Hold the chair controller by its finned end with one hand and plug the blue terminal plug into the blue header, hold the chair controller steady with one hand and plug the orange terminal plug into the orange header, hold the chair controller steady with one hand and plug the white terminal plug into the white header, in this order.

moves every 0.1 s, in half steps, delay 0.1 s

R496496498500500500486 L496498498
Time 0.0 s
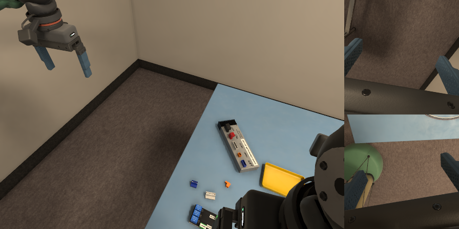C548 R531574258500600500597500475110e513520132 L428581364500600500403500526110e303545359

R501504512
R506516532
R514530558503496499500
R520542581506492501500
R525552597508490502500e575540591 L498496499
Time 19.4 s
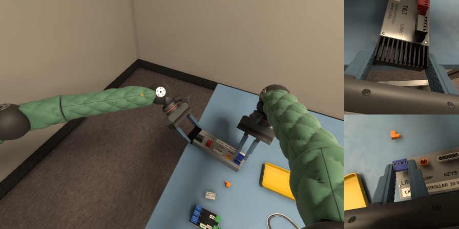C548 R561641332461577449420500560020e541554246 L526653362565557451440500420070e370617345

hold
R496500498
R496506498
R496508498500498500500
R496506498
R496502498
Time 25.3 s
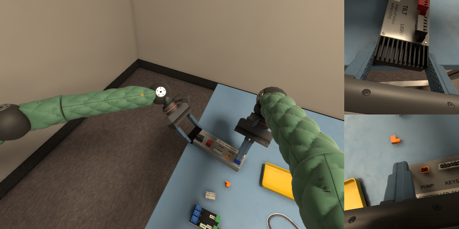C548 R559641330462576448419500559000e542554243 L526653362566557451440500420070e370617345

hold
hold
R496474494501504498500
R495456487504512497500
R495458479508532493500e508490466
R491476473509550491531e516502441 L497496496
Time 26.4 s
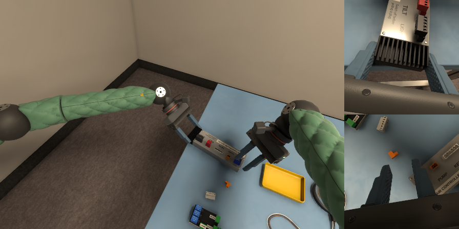C548 R557636322447583484468497595031e550557212 L526653362566557451440500420070e370617345

R491508469508576515500 L496494498
R492510471506568519500
R493510474504560520500
R490510475503556521500
R489510477504554524500
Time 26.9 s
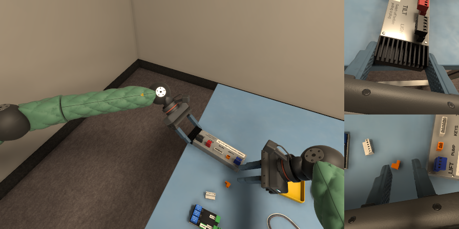C548 R556639315441576527532492594031e552585178 L526653362565557451440500420070e370617345

R488512479505550525500
R490512484505540522500
R489512490503526517500e486540475
R488514496502514510500e496510491
R489512499502506505500 L497496501
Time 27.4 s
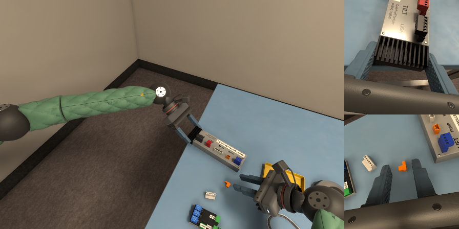C548 R554643311443563552567499574031e546615162 L526653362565558451440500420070e370617345

hold
R495498497500500500500
hold
R496496498 L497494496
R496504500
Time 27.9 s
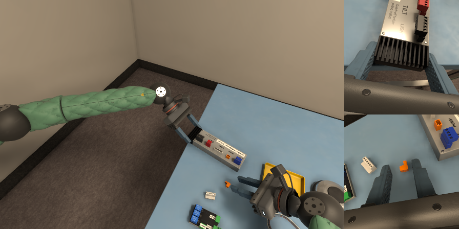C548 R553645311443562554569500572031e545617160 L526653362565557451440500420070e370617345

R489516504
R486526506 L496496498
R485528508
R485526508
R487518505
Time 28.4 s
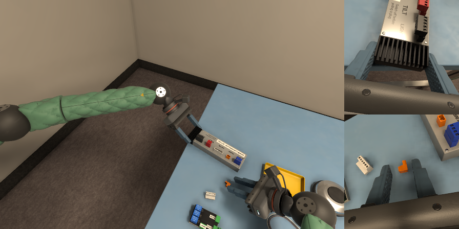C548 R551651312443562554569501573031e546616161 L526653362566557451440500420070e370617345

R490512502
R493506501e509476513
hold
hold
hold
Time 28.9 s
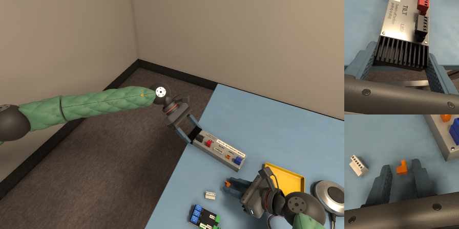C548 R550654314443562554569500573031e546615162 L526653362566557451440500420070e370617345

R496496498500500500469
hold
hold
hold
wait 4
R496476500497502501500
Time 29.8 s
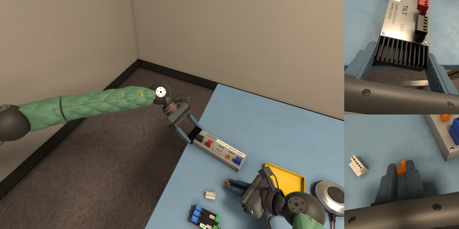C548 R550654314443562554569500572014e546615162 L526653362566557451440500420070e370617345

R497456505493508505500
R499452511481518515500
R500464513470530525500
R499470515460540531500
R499476515456544534500
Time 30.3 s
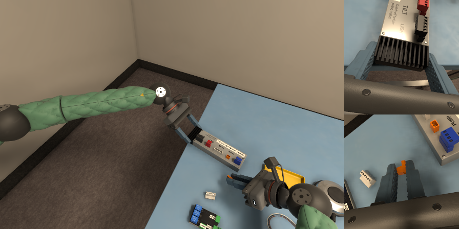C548 R551646316443563553577517562014e548610164 L526653362566557451440500420070e370617345

R501476516454546535500
R501480516454548535500
R501480516454548535500
R499482515454548533500
R499482515455548531500
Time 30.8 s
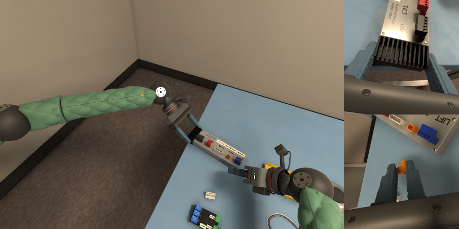C548 R552642321445567549580558511014e551598170 L526653362566557451440500420070e370617345

R499484515454552533500
R499484515455552531500
R499484515453552532500
R500486513454552531500e506436546
R500486513455554531500e505442545
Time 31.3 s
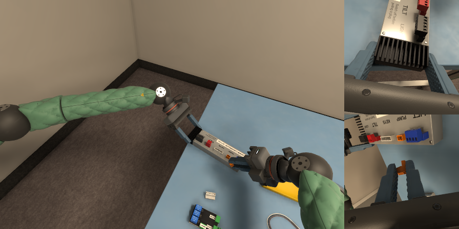C548 R552639326446571546553570452014e552587177 L526653362566557451440500420070e370617345

R500488513456554530500e504446546
R502486514457554528500e502438550
R500488513455554527500e500438549
R500486513457556528500
R500490513457556528500
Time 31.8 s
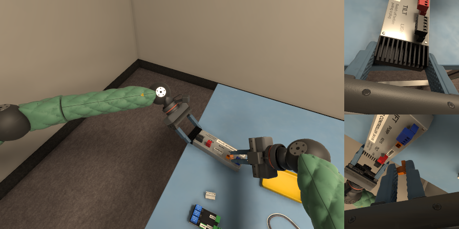C548 R553637330448575541502549413014e553576185 L526653362565558451440500420070e370617345

R502492514458554526500
R500494513462550523500
R499498511466544519500
R501502507473536513500
R499504506479530510500
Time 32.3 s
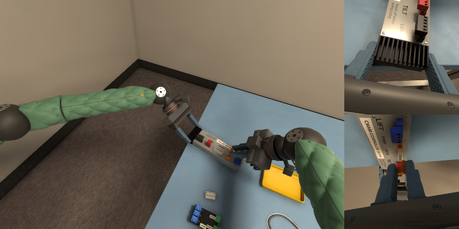C548 R554636335450578537449508414014e551561195 L526653362565558451440500420070e370617345

R499512502490518506500
R497514501496508504500
hold
hold
R497494496
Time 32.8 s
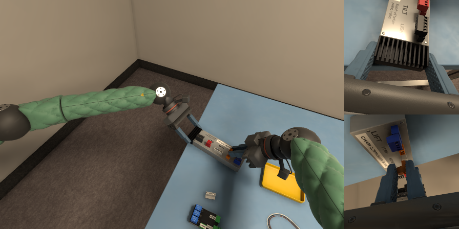C548 R554640336450579537440500420014e551559197 L526653362565558451440500420070e370617345

hold
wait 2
R497500496
R497506496
R498508495
R498506495
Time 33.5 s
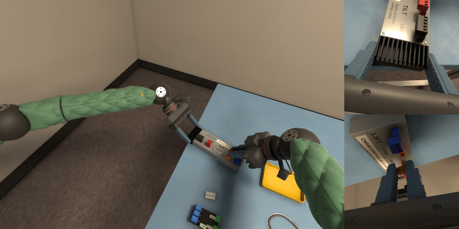C548 R554641336451579537440500420014e551560197 L526653362565558451440500420070e370617345

R497504496
R497500496
R497498496
R497498496
R497500496
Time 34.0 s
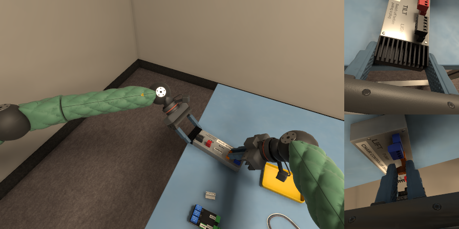C548 R554643336451579537440500420014e551560197 L526653362565558451440500420070e370617345

R497502496
R497502496
R496504498
hold
hold
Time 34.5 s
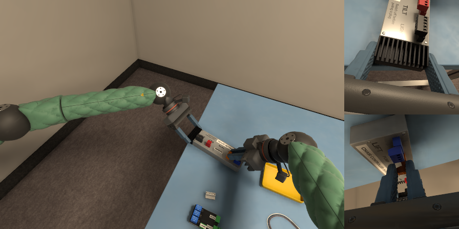C548 R554644336450579537440500420014e551561198 L526653362565558451440500420070e370617345

R496502498
R496504498
R495506497
R495508497
hold
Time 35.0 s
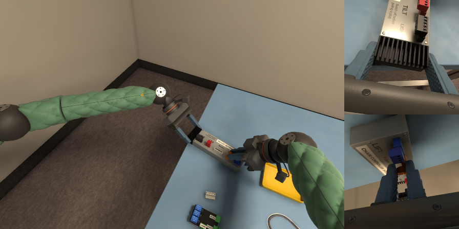C548 R554644336450578537440500420014e551561198 L526653362565557451440500420070e370617345

hold
R497500496
R497496496500500500515
hold
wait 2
R497492496
